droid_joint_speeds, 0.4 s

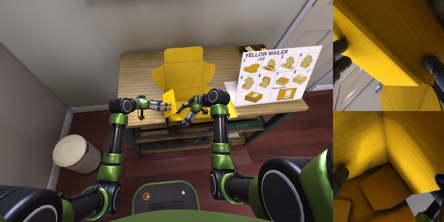R joints 7 3 107 35 -87 -161, 474 -113 39, -28 67 -69, -94 -4 35, 79, tips 0 -60 145, 12 36 147, -12 36 147. L joints -9 3 105 28 -67 -105, 542 -30 88, 11 -94 -33, 71 30 -63, 96, tips 0 56 146, 12 -57 146, -12 -55 147. Torso joints 529. Base. Head -5 59. Camera 98 -6 759, 51 -5 -86, -9 -100 0

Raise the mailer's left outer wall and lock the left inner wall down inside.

[0.02, -0.03, 0.09, 0.04, 0.06, -0.04, 0.40, 0.000, 0.000, 0.000, 0.000, 0.000, 0.000, 0.000, -0.003, -0.002, 0.00, 0.00, 0.00, 0.01, -0.01, -0.01, 0.25, 0.000, 0.000, 0.000, 0.000, 0.003, 0.000, 0.000, 0.000, 0.000, 0.001, 0.000, 0.000, 0.000, 0.00, 0.00]
